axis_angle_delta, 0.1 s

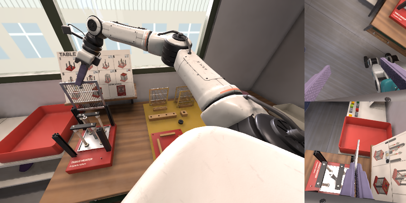R 675 -192 371, 39 44 -81, 75 -66 0, 4. L 379 330 474, 0 0 -100, 0 -100 0, 128. Base. Head -51 37. Camera 125 -68 589, 50 -62 -60, -78 -63 0

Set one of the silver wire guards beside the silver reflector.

right position: 0.0 0.0 -3.2; rotation: 0.98 0.08 0.20 0.1; gripper: 0.0
left position: 0.0 0.0 0.0
base: 0.0 0.0 0.0
head: 0.1 0.0
